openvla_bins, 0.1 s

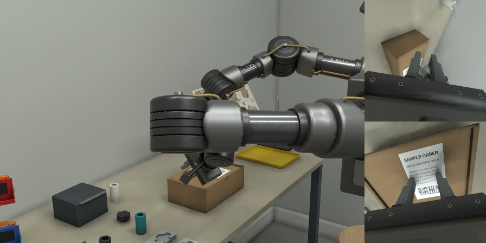R 89 150 1389, 3 96 27, 61 -23 76, 44. L 17 140 1193, -35 36 86, -50 -85 15, 20. Base. Camera 607, -3 -96 -27

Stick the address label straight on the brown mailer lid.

130 124 125 128 128 128 101 128 128 127 128 128 128 140 128 128 128
